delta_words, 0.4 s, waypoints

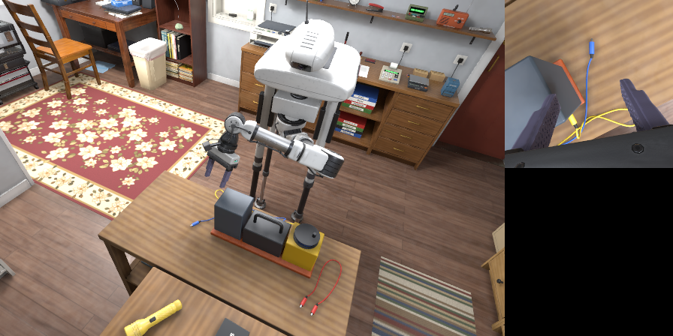R -69 750 740, -27 91 -31, -75 0 66, 69. Base. Camera 1807, 6 68 73, 100 -9 0

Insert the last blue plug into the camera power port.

R left 82 down 140 near 35 cw 4 open 3
